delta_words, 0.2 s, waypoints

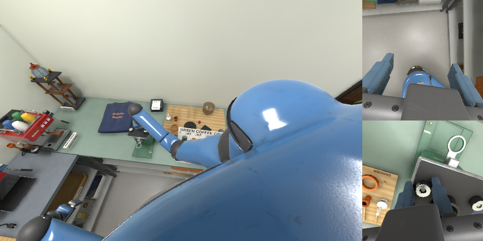R -243 720 415, 0 100 0, -92 0 -39, 31. L -518 709 -38, -32 94 12, 37 1 93, 94. Base. Head -38 55. Camera 1741, 0 82 57, 100 0 0

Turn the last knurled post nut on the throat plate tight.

R right 0 cw 1 close 17 L down 1 tipright 1 B500500500 E503500
